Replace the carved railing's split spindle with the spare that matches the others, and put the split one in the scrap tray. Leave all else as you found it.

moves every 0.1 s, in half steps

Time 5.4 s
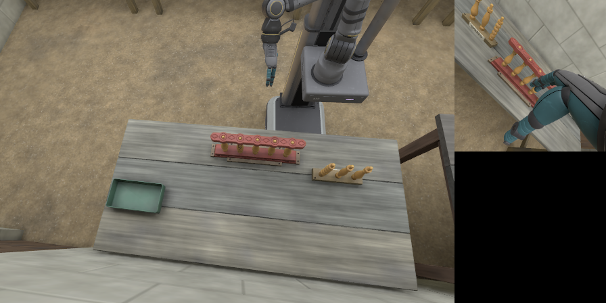C570 R530689398500600500493500400081t513490603i518589604m503590605e604639447

R499500497
B500497500
B500491500
B501482500
B502472500
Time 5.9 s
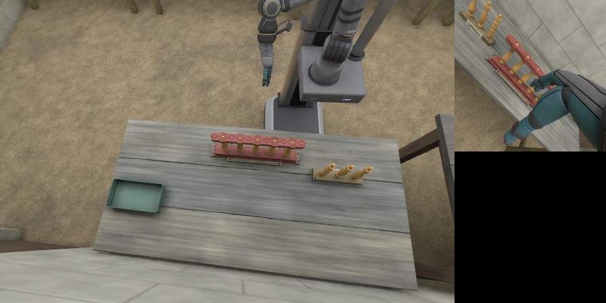C570 R525689398500600500493500400081t513490603i518589604m503590605e600639447

B502463500
B502455500
B503448500
B503443500
B503438500
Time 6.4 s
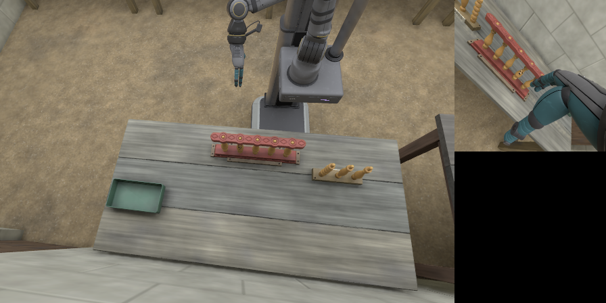C570 R498689398500600500493500400081t513490603i518589604m503590605e574639447

B503434500
R498500499 B504431500
B504430500
B504431500
B503432500
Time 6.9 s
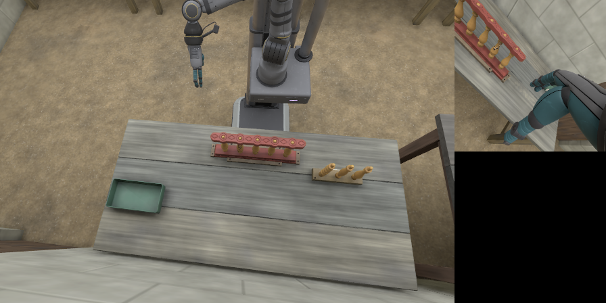C570 R460689399500600500493500400081t513490603i518589604m503590605e538639448

B503435500
B503439500
B503445500
B503451500
B502458500
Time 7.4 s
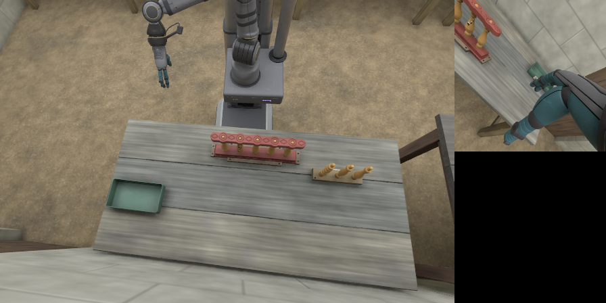C570 R430689400500600500493500400081t513490603i518589604m503590605e506639448

B502465500
B501474500
B501484500
B500493500
hold
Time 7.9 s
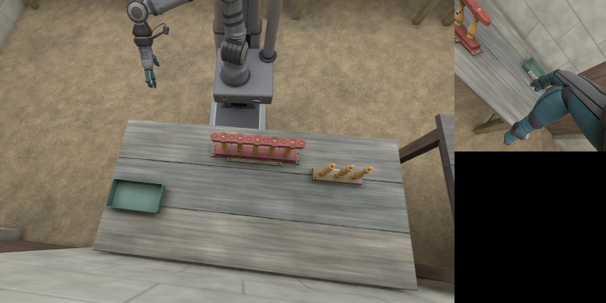C570 R420689400500600500493500400081t513490603i518589604m503590605e493639449

hold
hold
hold
R517502484500500491500t500502501i500498501m500498500
R538504468498500483500t500507501i500493501m500492500
R559508448497500471500t500511501i500489501m500488500
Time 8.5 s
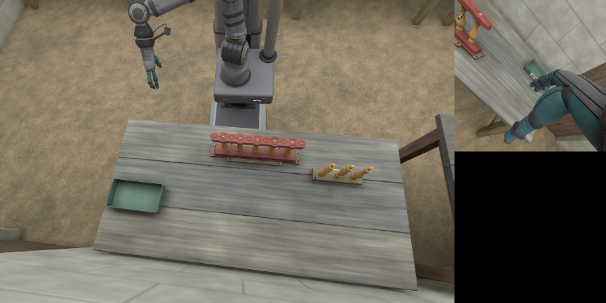C570 R423690398505600499493500400081t513492604i518586605m503587605e494639449

R573510435496502464500t500512500i500488500m500488500
R583512429497502458500t500512500i500489500m500488500
R587512426496502457500t500505500i500498500m500498500
R588512424496500457500t501519499i500488500m500493499
R588514424496502457500t500503500i500497500m500497500
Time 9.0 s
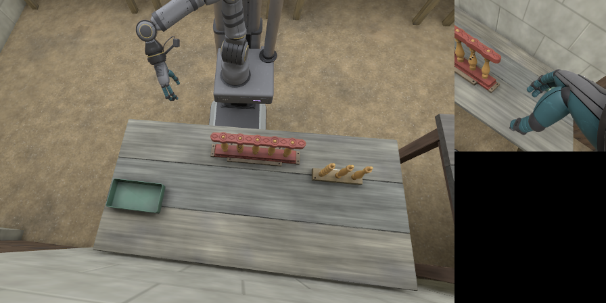C570 R442692382535594497492499400053t513508605i518573606m503574605e493639448

R590514425496502457500t500512499i500492500m500495500
R589514427496502457500t499494500i500503499m500499500
R590514425496500457500i500502500
R588516424496500457500t500493500m500501500
R588516424496502457500
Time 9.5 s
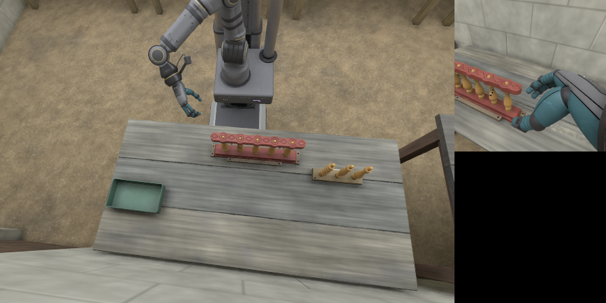C570 R462694367562579494491500400047t512510604i518570605m503570605e492639442

R589516427496502457500
R590516425496502457500
R589516427496502457500
R585518430496502457500
R579524438496502461500
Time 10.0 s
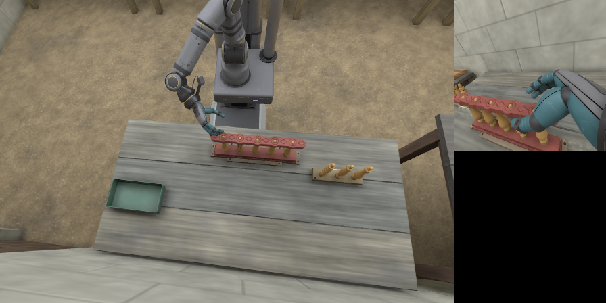C570 R483697350584553492490500401050t513508604i518570606m503571605e491639430

R556532455496502473500
R530538473499502486500
R510528490
hold
R500502500
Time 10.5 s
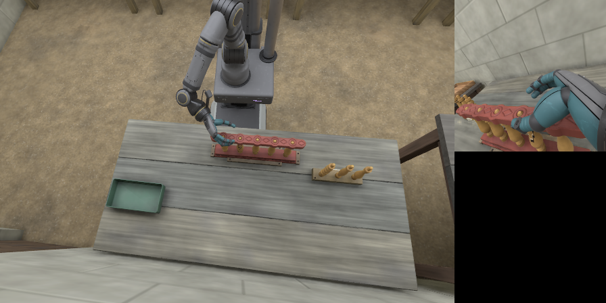C570 R493704342591539490489500401050t513508604i518570606m503571605e491641421

hold
hold
R496516498
R495532497499500502500
R496544498
R498540499t500504500i500498500m500497500
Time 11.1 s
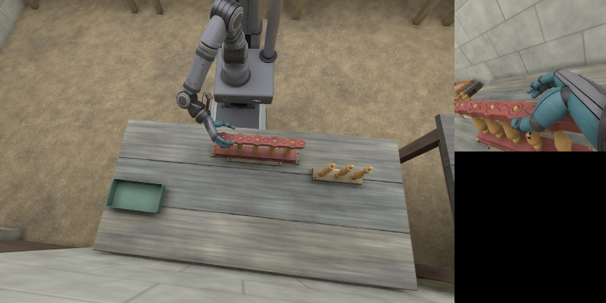C570 R493708342591540490489500401050t513508604i518570606m503571605e491642418

R498530499t500506500i500496500m500495500
R498518499t500506500i500496500
Rt500505500i500495500m500495500
R500504500t500504500i500495500m500495500
Rt500504500i500494500m500495500
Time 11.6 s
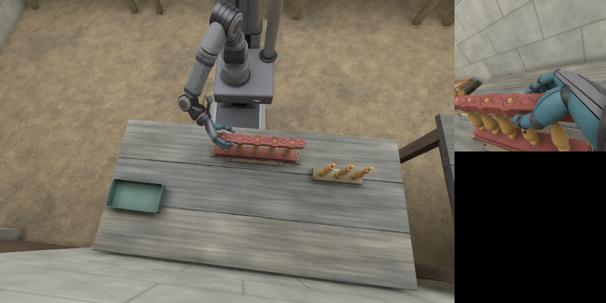C570 R493713342591540490489500401037t513515604i518564606m504564605e491643414

Ri500494500m500495500
Rt500503500i500499500m500501500
Rt500504500
Ri500495499m500498500
Rt501512497i500488497m500494498
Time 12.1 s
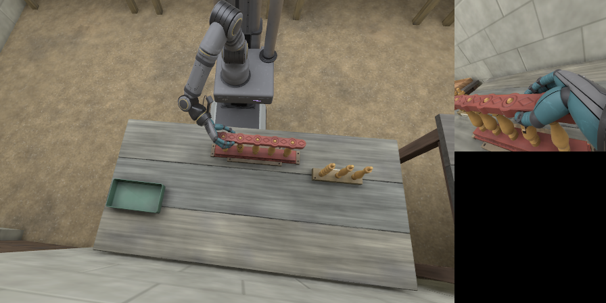C570 R493713342591540490489500401031t513518604i518561606m504562605e491643414

Rt502520494i499482495m500490497
R500498500501500498500t502523493i499482495
R497494501499500493500t502523493m500492498
R497490501499500488500
R498484499498500490500
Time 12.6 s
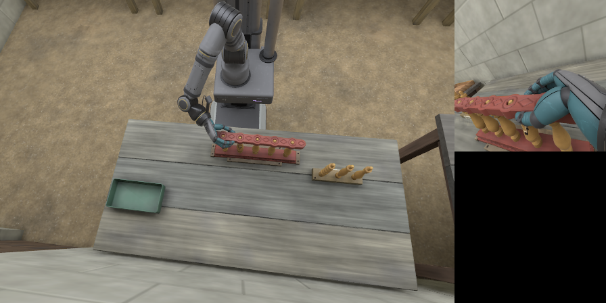C570 R493712342593536490489500401028t512519604i517559605m503560605e490644414

R498478499
hold
hold
R500496500
R500496500500500496500
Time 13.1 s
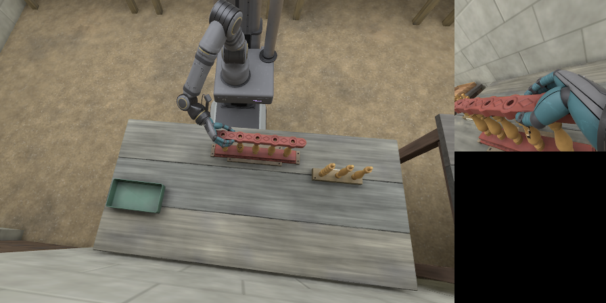C570 R493709342593535489489500401028t512519604i517559605m503560605e490643415

hold
hold
R498484499
R498468499
R499452502
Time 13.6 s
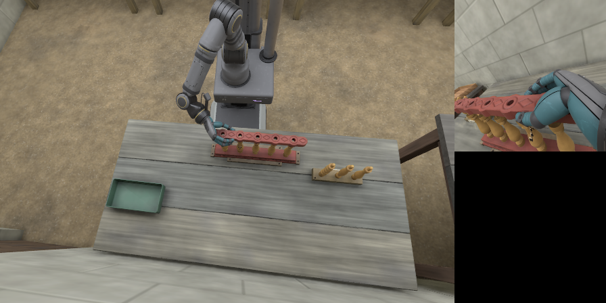C570 R493706342593534490489500401028t512519604i517559605m503560605e491642417

R498446508
R495452538500500500500
R492468575499500502500
R489496605
R489524610500498500500t505524492
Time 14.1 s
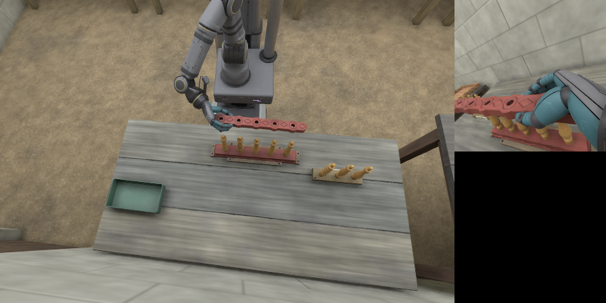C570 R491699356593536489488499401028t512519604i517559605m503560605e491639432

R491564586502498501500
R493596555
R497618528501500503500
R499624511
R499626502501500503500e471554355
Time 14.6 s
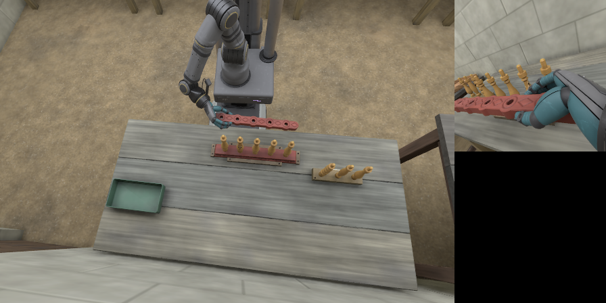C570 R490722366592538489488500401028t513519604i517560605m503560605e488641421

R500626500
R500616500t503523493
R500600500500500500500
R500572500501500503500
R500548500
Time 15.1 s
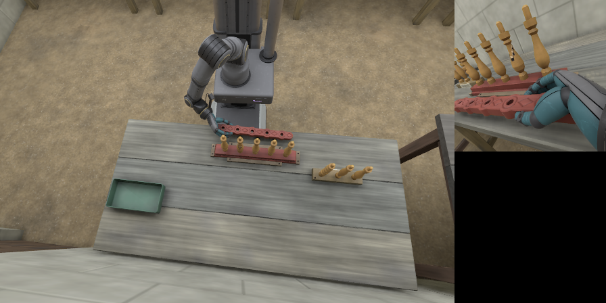C570 R490746366591540490489500401028t513519604i517560605m503560605e480657396

R500530500501500503500
R500524500501500503500
R500514500
hold
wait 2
R500500500499500502500t501512497i500491498m500496499
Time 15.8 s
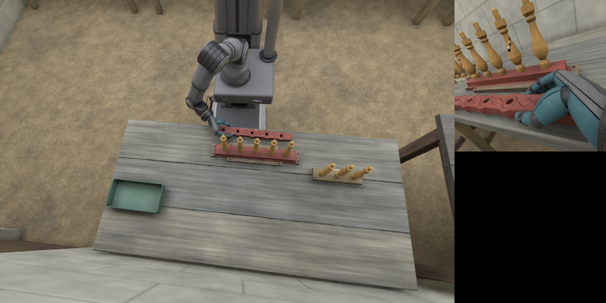C570 R490750366591541490489500401028t513519604i517559605m503560605e479661393

R500502500t500499500i500499500m500499500
Ri500501500m500501500
R500498500502500501500t500499500i500502500m500502500
R498478499502500505500t500499500i500503500m500503500
R500454500502500510500t501498500i500503500m500503500
